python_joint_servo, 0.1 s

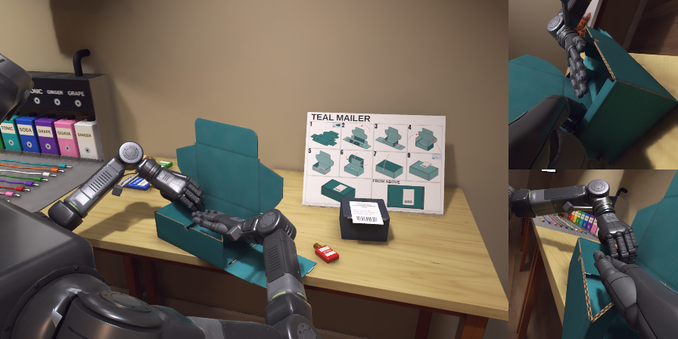R joints 53 16 -46 73 97 -60 -39, 516 58 17, -18 52 -83, 35 83 44, 26, tips 54 104 74, 27 141 100, 5 150 106, -17 145 97, -40 123 85. L joints 49 27 -15 77 75 -83 -84, 601 207 46, 46 -15 -88, 5 99 -15, 36, tips 14 -23 124, 21 -74 125, 4 -75 125, -13 -76 121, -28 -77 109. Torso joints 262. Base. Camera -129 -514 608, 76 51 -40, 55 -84 -2
right.servo_j([0.928, 0.283, -0.807, 1.278, 1.696, -1.042, -0.674])
right.gripper.move(0.026)
right.move_thumb(0.054, 0.104, 0.074)
right.move_index(0.027, 0.141, 0.100)
right.move_middle(0.005, 0.150, 0.106)
right.move_ring(-0.017, 0.145, 0.097)
right.move_little(-0.040, 0.123, 0.085)
left.servo_j([0.860, 0.472, -0.265, 1.346, 1.315, -1.455, -1.469])
left.gripper.move(0.036)
left.move_thumb(0.014, -0.023, 0.124)
left.move_index(0.021, -0.074, 0.125)
left.move_middle(0.004, -0.075, 0.125)
left.move_ring(-0.013, -0.076, 0.121)
left.move_little(-0.028, -0.077, 0.109)
torso.move(0.262)
base.move(0.000, 0.000, 0.000)

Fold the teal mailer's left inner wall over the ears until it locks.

right.servo_j([0.915, 0.277, -0.799, 1.259, 1.714, -1.046, -0.689])
right.gripper.move(0.027)
right.move_thumb(0.056, 0.104, 0.074)
right.move_index(0.027, 0.143, 0.097)
right.move_middle(0.005, 0.153, 0.102)
left.servo_j([0.908, 0.470, -0.308, 1.283, 1.295, -1.506, -1.455])
left.gripper.move(0.015)
left.move_thumb(0.016, -0.044, 0.119)
left.move_index(0.021, -0.062, 0.123)
left.move_middle(0.004, -0.071, 0.124)
left.move_ring(-0.013, -0.070, 0.121)
left.move_little(-0.028, -0.072, 0.109)
